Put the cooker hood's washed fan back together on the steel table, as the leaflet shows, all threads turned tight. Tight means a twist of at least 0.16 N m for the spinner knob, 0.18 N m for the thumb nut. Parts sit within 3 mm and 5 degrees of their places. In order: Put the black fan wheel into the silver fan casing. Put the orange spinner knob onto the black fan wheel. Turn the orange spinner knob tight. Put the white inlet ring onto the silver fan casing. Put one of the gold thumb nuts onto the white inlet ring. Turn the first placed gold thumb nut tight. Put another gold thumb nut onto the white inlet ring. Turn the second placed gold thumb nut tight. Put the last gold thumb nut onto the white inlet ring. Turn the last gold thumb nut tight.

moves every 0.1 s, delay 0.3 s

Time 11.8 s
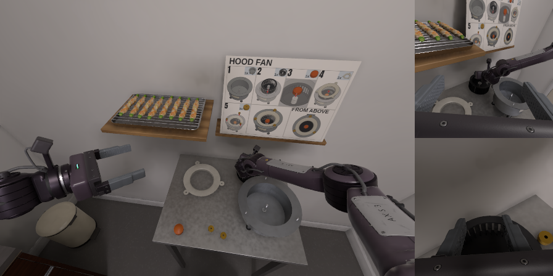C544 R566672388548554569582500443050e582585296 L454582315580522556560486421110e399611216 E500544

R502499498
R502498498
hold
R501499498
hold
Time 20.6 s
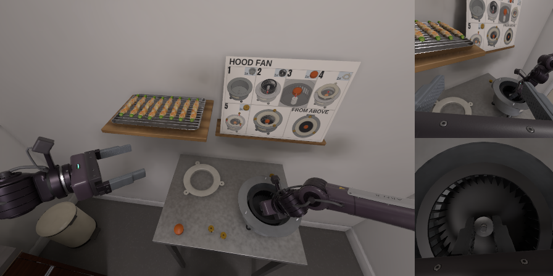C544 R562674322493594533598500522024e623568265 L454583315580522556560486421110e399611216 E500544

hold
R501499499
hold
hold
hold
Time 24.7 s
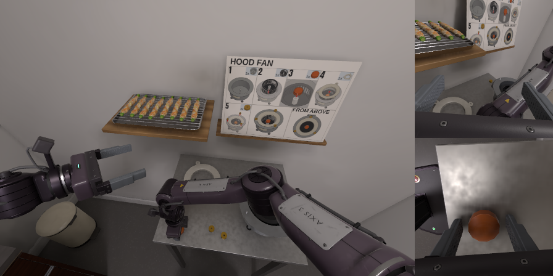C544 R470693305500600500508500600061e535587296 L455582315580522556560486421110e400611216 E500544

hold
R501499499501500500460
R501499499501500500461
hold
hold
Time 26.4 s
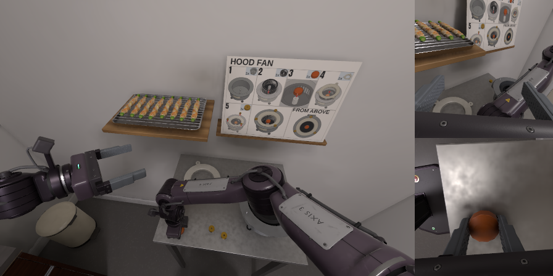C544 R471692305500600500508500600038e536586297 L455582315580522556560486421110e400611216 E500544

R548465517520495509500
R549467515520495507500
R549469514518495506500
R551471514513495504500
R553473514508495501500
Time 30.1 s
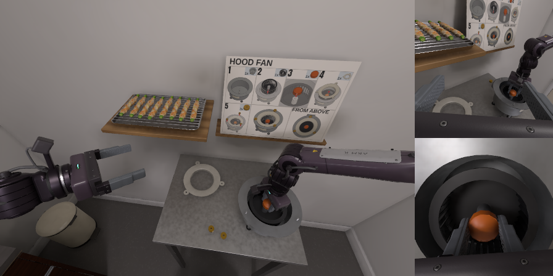C544 R562666321501600499474501596038e610554286 L454582315580522556560486421110e399611216 E500544

R500500499500523499500
R500500499500546499500
R500500499500553500500
R500500499500554500500e501508498
R500500499499555500500
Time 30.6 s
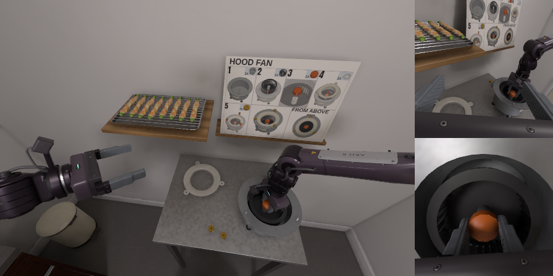C544 R562668321501600499478501598038e610555286 L454582315580522556560486421110e399611216 E500544

R500500499499555500500
R500500499500554500500
R500500499500554500500
R500500499499554501500e502505497
R500500499500554501500
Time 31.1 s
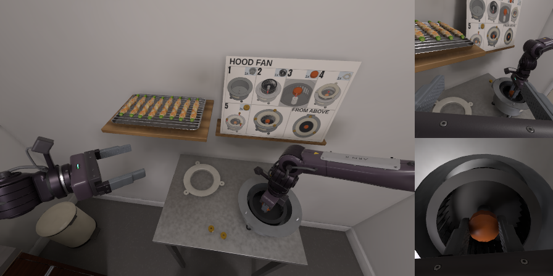C544 R562668322500600499579501562038e612560283 L454582315580522556560486421110e399611216 E500544

R499500499500554501500
R499500499500554501500
R499500499500554501500
R499500499500554501500
R499500499500555501500e500505498
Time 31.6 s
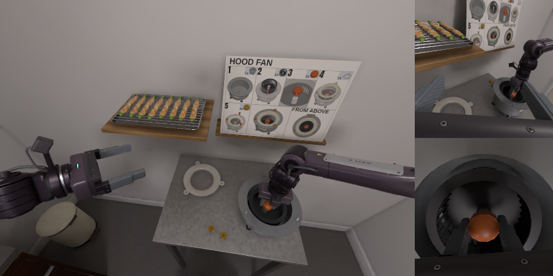C544 R563667322499600500593501464038e614564280 L454582315580522556560486421110e399611216 E500544

R499500499500555501500
R499500499500554501500
R499500499500554501500
R499500499500555500500e499505500
R499500499500555500500
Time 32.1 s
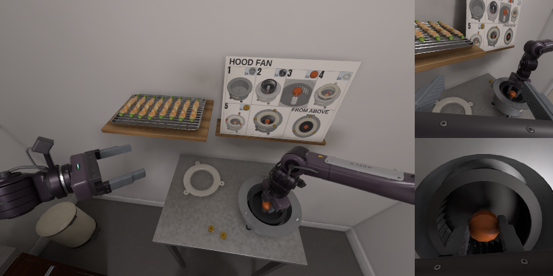C544 R563668321500600501516501401038e615568278 L454583315580522556560486421110e399611216 E500544

R499500500501554501500
R499500500501554500500
R499500500500554500500
R499500500500554500500e498504501
R499500500501555500500
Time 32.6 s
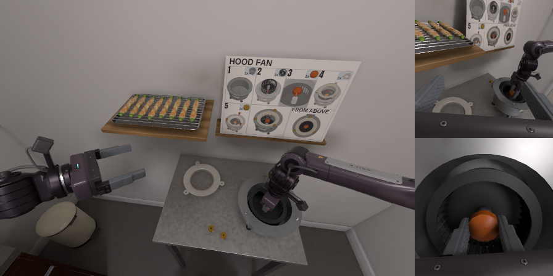C544 R563668321501600501424501435038e615571277 L454582315580522556560486421110e399611216 E500544

R499500500500551500500
R499500500500531500500
R500500500500511500500
hold
hold
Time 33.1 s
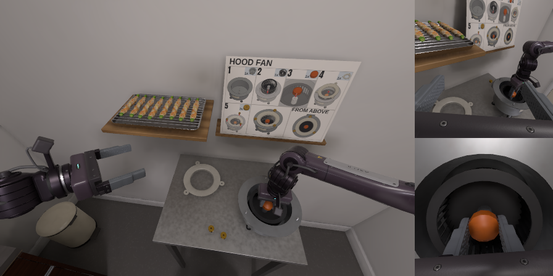C544 R562668321501600500405501531038e614574276 L454582315580522556560486421110e399611216 E500544

R500500500500500500513
hold
hold
hold
hold
hold
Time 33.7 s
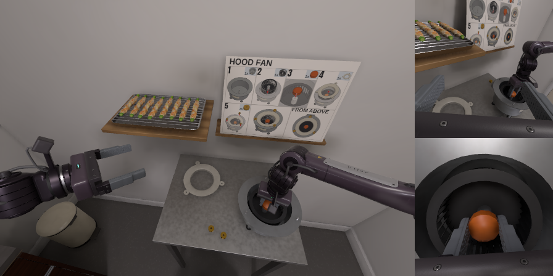C544 R562668321501600500408501540038e614575276 L454582315580522556560486421110e399611217 E500544

R500499498500496500500
R500499498501476500500
R501499499501455500500
R501499499500446500500e500492504
R500499499500445500500
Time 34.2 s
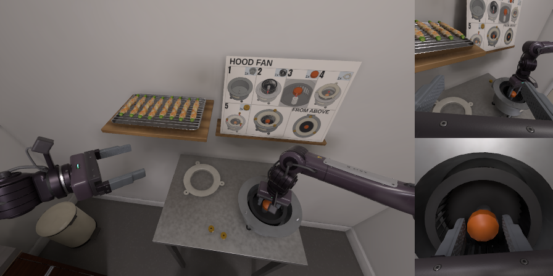C544 R562668321501600500407501538051e614575276 L454582315580522556560486421110e399611216 E500544

R500499499500445500500
R500499499500445500500
R501499499500445500500e499492504
R501499499500445500500
R500500499500444500500
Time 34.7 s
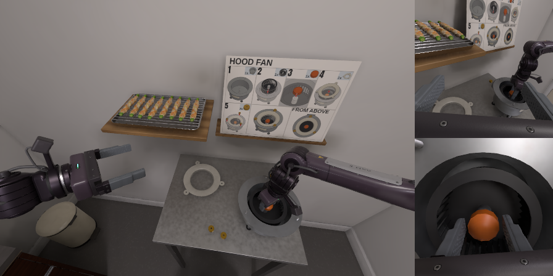C544 R562668321501600501411501455051e615571277 L454582315580522556560486421110e399611216 E500544

R500500499500444500500
R500499500500445500500
R499499499500445500500e498493505
R500499499500445500500
R500499499501445500500
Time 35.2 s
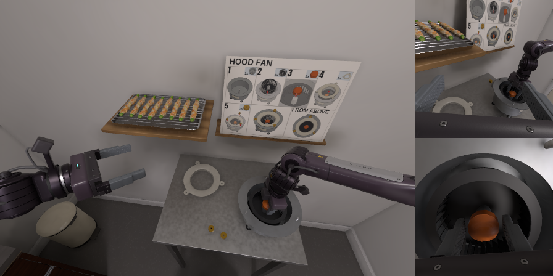C544 R563668321500600501507501400051e615568278 L454582315580522556560486421110e399611216 E500544

R500499499501445500500e498491505
R500499499500444500500
R500499499500444500500
R500500499500445500500
R500499499500445500500
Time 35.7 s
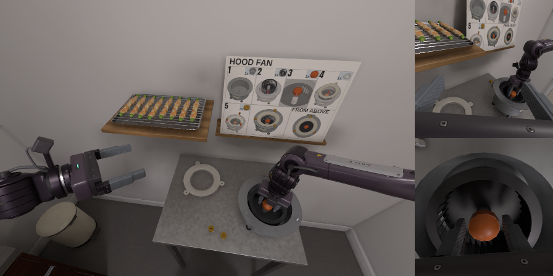C544 R562668321499600500590501456051e614564280 L454582315580522556560486421110e399611216 E500544

R500499498500445500500e496491506
R500499499501445500500
R500499499501445500500
R500500498500444500500
R500499499500444500500e494490507
